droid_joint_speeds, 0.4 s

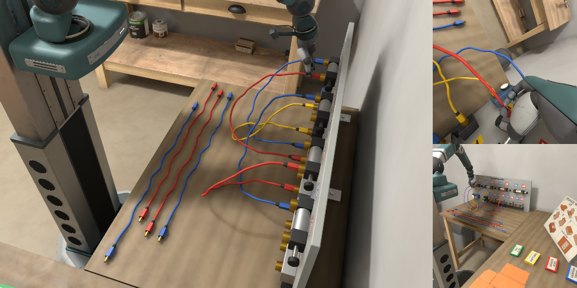R joints -25 61 69 30 -77, 681 252 201, 37 -47 -80, 2 86 -51, 0, tips 18 35 106, 19 52 109, 7 46 61. Torso joints 862. Base. Camera 694 -741 874, -21 67 -71, 95 30 0

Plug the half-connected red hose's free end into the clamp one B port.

[0.00, -0.01, 0.01, -0.01, 0.00, 1.00, 0.000, -0.010, 0.005, -0.001, 0.010, 0.006, 0.000, -0.004, 0.005, 0.000, -0.001, 0.000, 0.001]
